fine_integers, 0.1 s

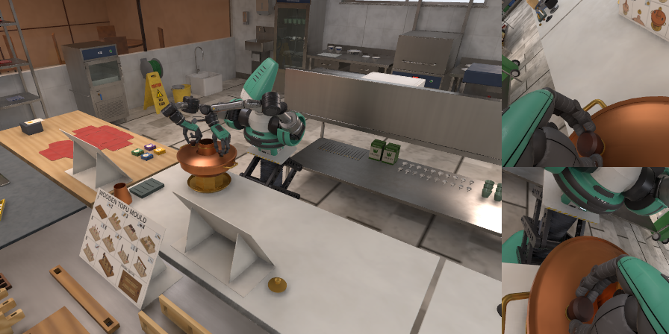R 482 -179 229, 0 0 -100, -84 55 0, 27, tips 15 26 124, 24 68 125, 6 69 126, -10 40 66, -21 39 60. L 482 32 230, 0 0 -100, -5 -100 0, 28, tips 15 -24 125, 24 -65 126, 7 -68 126, -10 -40 66, -21 -39 60. Base. Camera 1580 1115 981, -68 -55 -48, -62 78 0
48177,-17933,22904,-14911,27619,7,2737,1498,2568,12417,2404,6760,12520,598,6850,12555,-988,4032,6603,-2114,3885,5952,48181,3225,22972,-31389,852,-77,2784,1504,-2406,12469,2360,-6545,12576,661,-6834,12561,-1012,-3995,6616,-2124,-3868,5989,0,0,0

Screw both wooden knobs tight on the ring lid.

48114,-17928,22960,-11816,29081,4,985,1598,4068,12017,2304,6060,12320,598,5850,12255,-988,4033,6312,-2014,3885,5652,48206,3118,23029,-31115,4265,-73,1062,1604,-3406,12269,2360,-6045,12476,661,-6235,12461,-1012,-3996,6516,-2124,-3968,5889,-3,0,-1
